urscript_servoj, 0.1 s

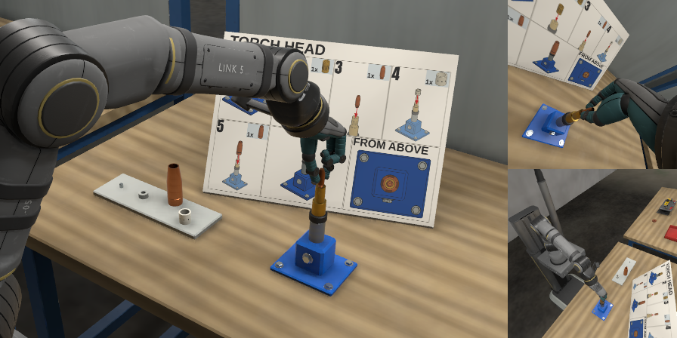R joints 47 19 38 96 -22 33 14, 556 -124 175, 0 -1 -100, 97 -25 1, 1, tips 14 30 105, 14 50 106, 5 37 61. Torso joints 531. Base. Camera -166 -500 660, 71 49 -51, 57 -82 2
servoj([0.8258, 0.3308, 0.6613, 1.6739, -0.3853, 0.5708, 0.2507])
rq_move(253)
set_thumb([0.014, 0.030, 0.105])
set_index([0.014, 0.050, 0.106])
set_middle([0.005, 0.037, 0.061])
set_torso([0.531])
set_base([0.000, 0.000, 0.0000])

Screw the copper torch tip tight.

rq_move(236)
set_thumb([0.014, 0.027, 0.105])
set_index([0.013, 0.053, 0.105])
